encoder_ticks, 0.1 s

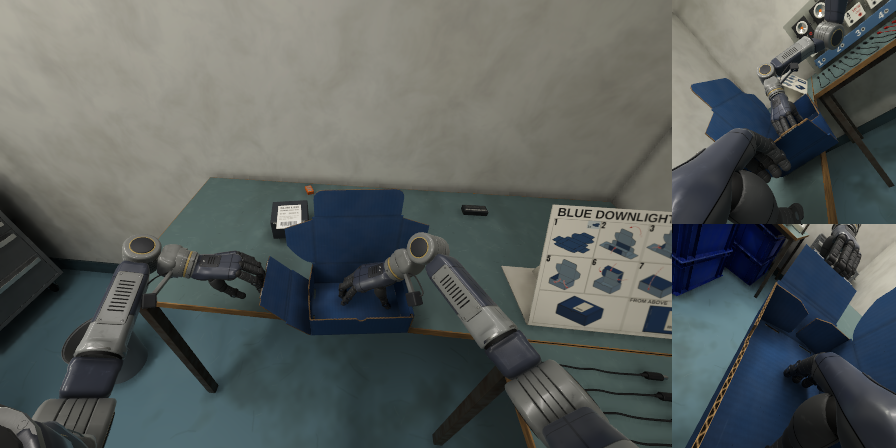R joints 17 47 -53 62 70 -75 -65, 528 -22 14, 2 2 -100, 3 100 2, 96, tips 14 -11 123, 21 104 125, 5 103 123, -12 105 122, -28 102 103. L joints 60 44 -51 66 97 -94 -85, 483 258 86, 10 -44 -89, -19 87 -45, 39, tips 15 -20 124, 21 -74 126, 4 -74 125, -13 -74 122, -27 -76 109. Torso joints 576. Base. Camera 114 10 645, 75 8 -66, 11 -99 0
2245,2587,1440,2748,2842,1196,1314,96,14,-11,123,21,104,125,5,103,123,-12,105,122,-28,102,103,2729,2545,1468,2802,3151,974,1077,39,15,-20,124,21,-74,126,4,-74,125,-13,-74,122,-27,-76,109,576,0,0,2048

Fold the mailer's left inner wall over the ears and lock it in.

2235,2589,1432,2730,2831,1199,1317,96,15,-9,124,21,103,125,4,104,125,-12,105,122,-28,104,103,2693,2543,1479,2849,3175,1007,1140,44,15,-17,124,21,-77,126,4,-78,125,-13,-76,122,-27,-79,109,575,0,0,2048
